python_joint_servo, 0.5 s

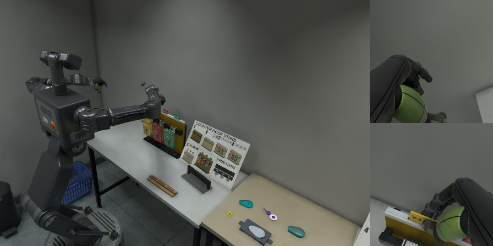R joints 92 27 -93 79 64 -49 72, 652 -47 1061, 9 37 -92, 100 -4 8, 0, tips 15 38 124, 24 52 126, 6 52 126, -10 43 56, -22 42 51. L joints 38 81 -32 137 30 -67 68, 474 328 1123, 50 7 -86, -86 -12 -50, 38, tips 15 -10 124, 15 -83 126, 6 -44 74, -10 -41 66, -21 -39 59. Torso joints 469. Base. Camera -524 -1249 1829, 69 55 -47, 64 -77 5
right.servo_j([1.611, 0.476, -1.629, 1.379, 1.124, -0.860, 1.248])
right.gripper.move(0.000)
right.move_thumb(0.015, 0.038, 0.124)
right.move_index(0.024, 0.052, 0.126)
right.move_middle(0.006, 0.052, 0.126)
right.move_ring(-0.010, 0.043, 0.056)
right.move_little(-0.022, 0.042, 0.051)
left.servo_j([0.665, 1.416, -0.555, 2.392, 0.519, -1.172, 1.192])
left.gripper.move(0.038)
left.move_thumb(0.015, -0.010, 0.124)
left.move_index(0.015, -0.083, 0.126)
left.move_middle(0.006, -0.044, 0.074)
left.move_ring(-0.010, -0.041, 0.066)
left.move_little(-0.021, -0.039, 0.059)
torso.move(0.469)
base.move(0.000, 0.000, 0.000)

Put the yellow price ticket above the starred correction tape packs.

right.gripper.move(0.014)
right.move_thumb(0.015, 0.032, 0.124)
right.move_index(0.024, 0.060, 0.125)
right.move_middle(0.006, 0.062, 0.126)
right.move_ring(-0.010, 0.041, 0.061)
right.move_little(-0.021, 0.040, 0.056)
